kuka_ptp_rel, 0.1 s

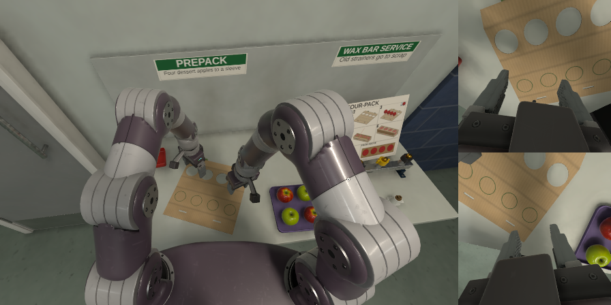R joints -25 12 39 108 21 13 -24, 366 -30 180, 11 14 -98, 49 -87 -7, 48. L joints -7 40 21 90 1 29 -37, 475 140 136, -1 0 -100, -68 -73 1, 80. Torso joints 809. Base. Head 0 53. Camera 16 0 857, 60 0 -80, 0 -100 0

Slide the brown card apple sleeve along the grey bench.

R: PTP_REL {A1 -1.43, A2 1.32, A3 2.92, A4 -5.10, A5 3.33, A6 0.24, A7 -5.29}
L: PTP_REL {A1 0.38, A2 2.23, A3 -0.61, A4 -2.53, A5 0.01, A6 0.79, A7 -5.49}
